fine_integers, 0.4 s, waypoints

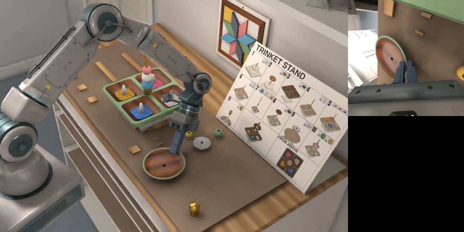R 452 -233 41, -59 -9 -80, 79 12 -60, 5. Base. Camera -283 -845 995, 58 49 -65, 64 -77 0
45190,-23325,4096,-17219,-20061,6706,521,0,0,0

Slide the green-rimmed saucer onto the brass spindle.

46426,-20273,18610,-13299,-23190,8340,0,12,0,1
